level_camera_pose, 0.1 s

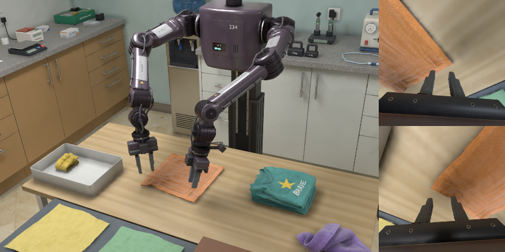R -218 911 1349, 7 97 -23, 96 0 29, 38. L -34 908 1246, -24 97 -7, 29 0 -96, 28. Base. Camera 985, -2 47 88, 100 5 0
R445728587507597477596500529038 L491727561476597493529500404028 B500500500

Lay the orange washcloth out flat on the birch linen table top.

R445729586507597477596500529038 L491728560477597493529500404028
